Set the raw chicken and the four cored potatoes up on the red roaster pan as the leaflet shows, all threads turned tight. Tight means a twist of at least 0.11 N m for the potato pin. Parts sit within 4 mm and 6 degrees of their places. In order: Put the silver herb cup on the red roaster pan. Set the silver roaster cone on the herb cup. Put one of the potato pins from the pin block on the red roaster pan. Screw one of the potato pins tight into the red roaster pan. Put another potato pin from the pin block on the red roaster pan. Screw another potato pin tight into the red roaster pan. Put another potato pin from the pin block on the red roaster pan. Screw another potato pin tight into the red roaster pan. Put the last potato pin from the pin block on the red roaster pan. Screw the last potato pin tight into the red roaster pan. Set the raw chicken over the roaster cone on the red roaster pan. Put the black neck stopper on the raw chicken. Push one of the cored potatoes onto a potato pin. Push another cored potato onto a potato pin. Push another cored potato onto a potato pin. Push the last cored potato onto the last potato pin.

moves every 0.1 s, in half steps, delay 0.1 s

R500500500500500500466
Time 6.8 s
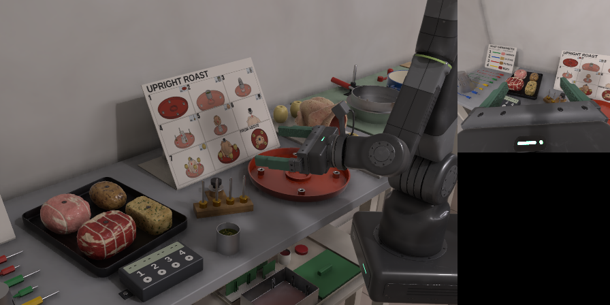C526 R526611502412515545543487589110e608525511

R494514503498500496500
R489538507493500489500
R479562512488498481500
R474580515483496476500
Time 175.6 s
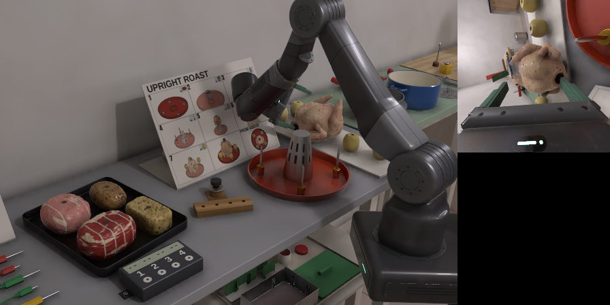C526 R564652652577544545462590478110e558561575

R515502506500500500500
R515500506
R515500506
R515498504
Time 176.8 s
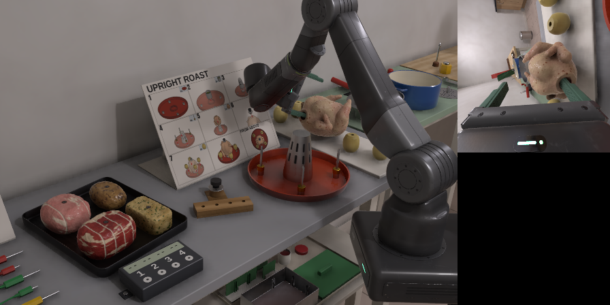C526 R575642658577546544460589477110e569553575

R543478523481500530500
R545480525482500532500
R545484525482500532500
R545488523482500532500
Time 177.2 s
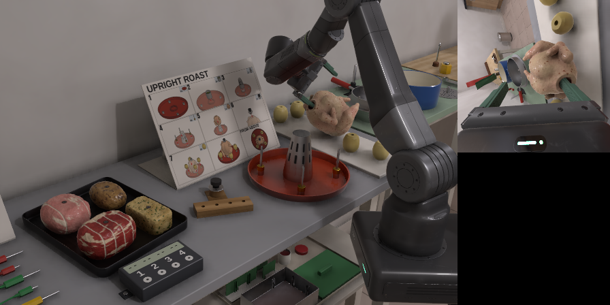C526 R584638663563569536441573466110e580547573

R545492523484500532500
R549494525483500530500
R551498526485500528500
R552502528485498526500
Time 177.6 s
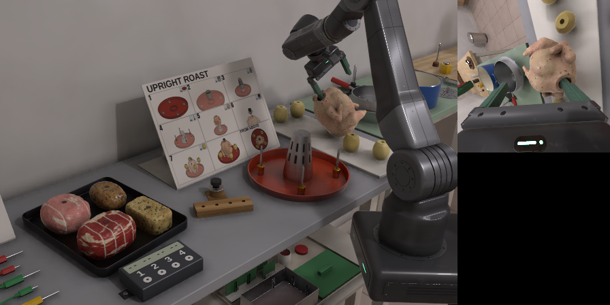C526 R594637669545585526426552457110e590545575

R549506527485498524500
R549508527485500524500
R545508525487500524500
R539502522490500519500
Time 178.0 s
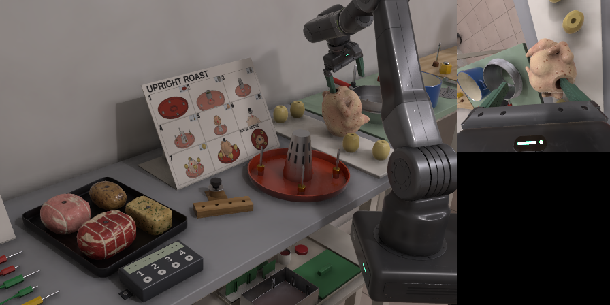C526 R605638676528595516418532452110e597548582

R523482509495502511500
R506466501498502504500
R498470496
hold
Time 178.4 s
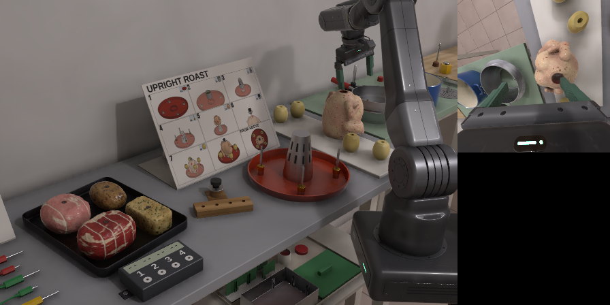C526 R609635678521597512416524451110e600548583

hold
hold
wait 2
R498498498
R496498496
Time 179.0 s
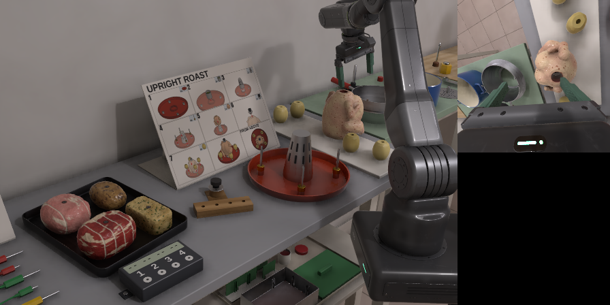C526 R609635678521597512416524452110e600548583

hold
hold
hold
R491502493497502506460
R478506486493504513460
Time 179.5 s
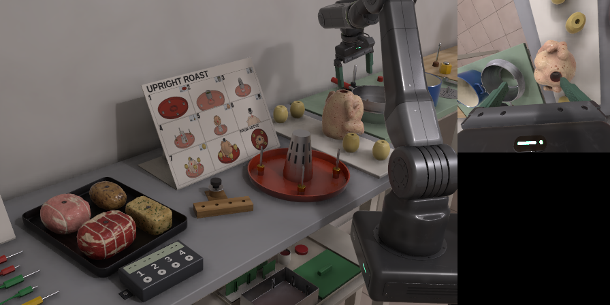C526 R609635678520597512416524452110e600548583

R474508483494504515460
R474506483493506513500
R474506483491506513460
R474508483492506515463
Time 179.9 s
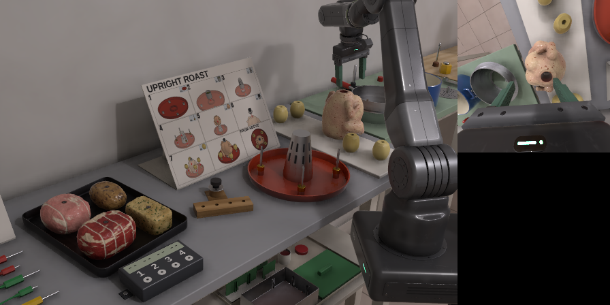C526 R603636675511599506412513454070e600548583

R476508483494506515500
R476506483494506515500
R474506483492506515500
R474506485492506515500
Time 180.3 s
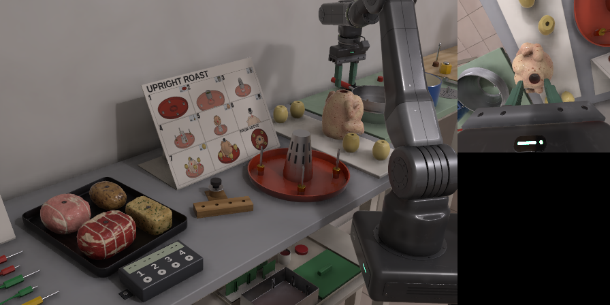C526 R598638671500600501409500458034e600548584

R481512488495504511500
R489518491497502506500
R493522493
R496524496
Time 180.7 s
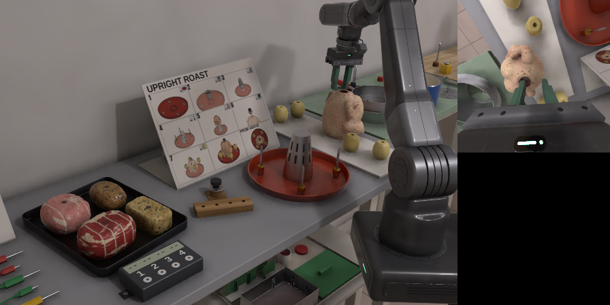C526 R595641669493600497409493460034e600549585

R498524496
R498522496
R498512496
hold
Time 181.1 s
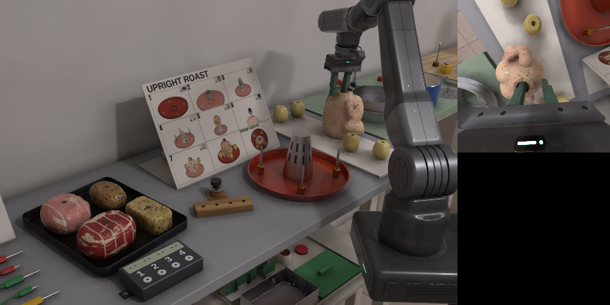C526 R594647669493600497409492460034e599550586

R500498498
hold
R500500498500500500476
hold
R500500498
R500500498
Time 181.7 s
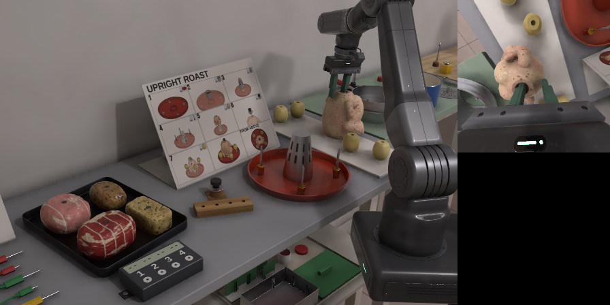C526 R594647669493600497409492460034e599550586

R500502498
hold
hold
hold
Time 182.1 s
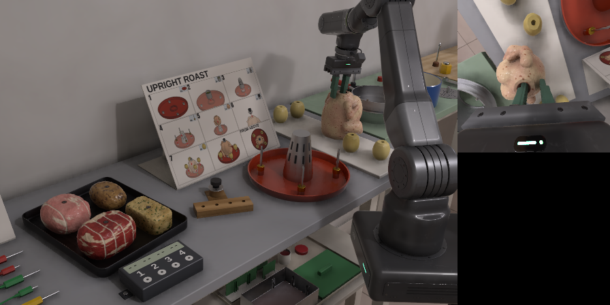C526 R594647669492600497409492460024e600551586

hold
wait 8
R498476496502504500500
R495454493502510500500
R491432473502520498500
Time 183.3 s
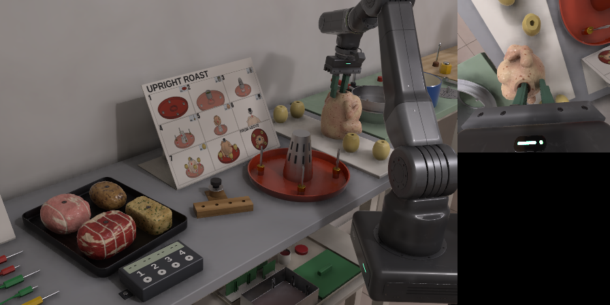C526 R594644669491600496407491463024e600549584

R486428451502528498500
R482430434502532498500
R482436430502532498500
R480438428500532498500
